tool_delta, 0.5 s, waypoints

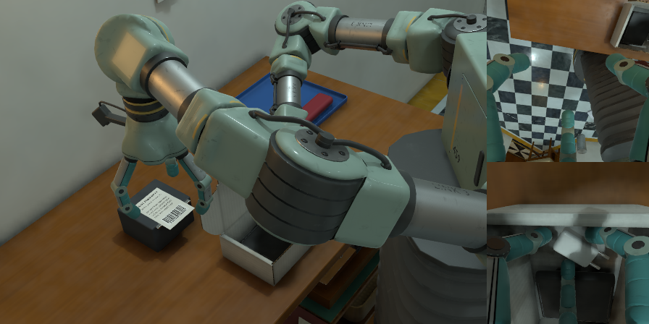R 34 933 927, 4 98 20, 33 17 -93, 43, tips 0 -29 146, 26 15 146, -25 15 146. L -157 582 626, 0 100 0, 0 0 100, 92, tips 0 54 147, 47 -27 147, -47 -27 147. Base. Camera 963, -6 65 76, 100 9 0

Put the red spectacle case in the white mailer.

R551485421489510491534t500480500i517509500m483509500 L500500500500500500468t500491500i491505500m509505500 B500500500
